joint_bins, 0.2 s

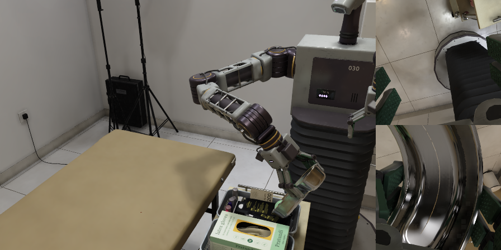R joints 83 39 -77 88 116 -70 165, 607 -25 973, -8 66 -75, -85 35 40, 85. L joints 103 46 -80 115 -73 103 -108, 455 129 1065, 0 0 -100, 0 -100 0, 112. Torso joints 255. Camera 1483 61 1596, -79 -41 -46, -44 90 -4

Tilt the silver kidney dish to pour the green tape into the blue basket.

112 145 140 138 140 144 113 172 128 128 128 128 128 128 128 255 128
